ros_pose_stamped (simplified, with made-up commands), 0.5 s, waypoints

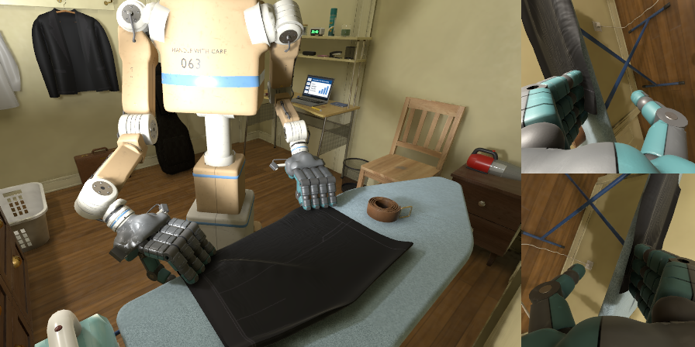R 569 56 855, 16 79 -59, 11 58 81, 89, tips 0 -58 181, 43 57 183, 14 57 183, -14 57 183, -43 57 183. L 252 365 861, 67 25 -70, -65 -26 -72, 89, tips 0 59 180, 43 -56 183, 14 -56 183, -14 -56 183, -43 -56 183. Camera 1027 275 1359, -89 -9 -45, -11 99 1
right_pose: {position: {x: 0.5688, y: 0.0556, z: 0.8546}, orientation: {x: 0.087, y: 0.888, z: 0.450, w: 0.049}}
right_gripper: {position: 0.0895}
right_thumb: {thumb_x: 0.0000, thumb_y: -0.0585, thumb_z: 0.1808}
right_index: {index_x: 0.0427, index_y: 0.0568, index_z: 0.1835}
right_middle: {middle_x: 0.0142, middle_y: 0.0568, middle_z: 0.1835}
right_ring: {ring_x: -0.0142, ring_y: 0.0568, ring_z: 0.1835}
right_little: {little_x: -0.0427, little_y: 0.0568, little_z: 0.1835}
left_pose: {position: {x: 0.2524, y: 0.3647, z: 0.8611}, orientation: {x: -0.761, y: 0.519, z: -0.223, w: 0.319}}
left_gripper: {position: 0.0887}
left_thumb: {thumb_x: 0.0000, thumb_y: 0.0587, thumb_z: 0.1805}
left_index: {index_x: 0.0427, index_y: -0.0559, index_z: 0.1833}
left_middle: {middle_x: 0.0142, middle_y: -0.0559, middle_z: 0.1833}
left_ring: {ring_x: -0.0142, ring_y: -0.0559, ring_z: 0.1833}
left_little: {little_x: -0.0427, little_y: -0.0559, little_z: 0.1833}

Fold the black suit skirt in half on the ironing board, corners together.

right_pose: {position: {x: 0.5557, y: 0.0421, z: 0.8540}, orientation: {x: 0.088, y: 0.891, z: 0.443, w: 0.044}}
right_gripper: {position: 0.0848}
right_thumb: {thumb_x: 0.0000, thumb_y: -0.0591, thumb_z: 0.1808}
right_index: {index_x: 0.0427, index_y: 0.0562, index_z: 0.1838}
right_middle: {middle_x: 0.0142, middle_y: 0.0506, middle_z: 0.1833}
right_ring: {ring_x: -0.0142, ring_y: 0.0497, ring_z: 0.1835}
right_little: {little_x: -0.0427, little_y: 0.0497, little_z: 0.1835}
left_pose: {position: {x: 0.2445, y: 0.3598, z: 0.8606}, orientation: {x: -0.764, y: 0.523, z: -0.215, w: 0.312}}
left_gripper: {position: 0.0848}
left_thumb: {thumb_x: 0.0000, thumb_y: 0.0593, thumb_z: 0.1805}
left_index: {index_x: 0.0427, index_y: -0.0495, index_z: 0.1833}
left_middle: {middle_x: 0.0142, middle_y: -0.0495, middle_z: 0.1833}
left_ring: {ring_x: -0.0142, ring_y: -0.0495, ring_z: 0.1833}
left_little: {little_x: -0.0427, little_y: -0.0564, little_z: 0.1835}
